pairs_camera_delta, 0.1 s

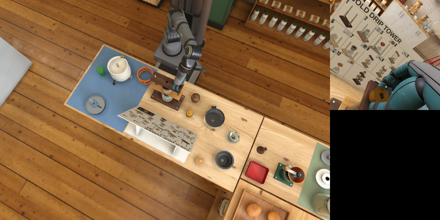R 74 -126 1150, 3 28 96, -67 72 -19, 23, tips 14 21 105, 18 56 105, 3 55 105. Base. Camera 1346, -3 -28 -96

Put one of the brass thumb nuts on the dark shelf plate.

position x=-1 y=+1 z=+1 rotation rx=+0.2 ry=+0.0 rz=+0.1 grip=-1 thumb thumb_x=+0 thumb_y=-1 thumb_z=+0 index index_x=+0 index_y=+0 index_z=+0 | base forward=+0 left=+0 turn_left=+0.0
